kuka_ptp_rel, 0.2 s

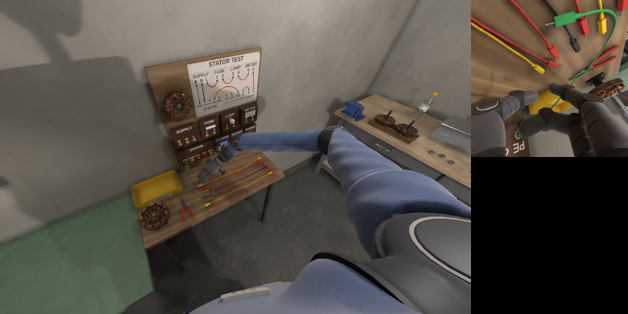R joints 62 39 -90 85 -36 10 -14, 815 -41 85, 10 70 -71, -82 46 34, 1, tips 0 -32 170, 15 8 177, -15 -25 119. Torso joints 934. Base. Head -20 45. Camera 134 -34 931, 66 -23 -72, -34 -94 0

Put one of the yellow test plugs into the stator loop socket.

PTP_REL {A1 0.80, A2 -1.56, A3 -1.92, A4 -3.41, A5 -0.94, A6 4.05, A7 -5.98}
GRIP(0.8)
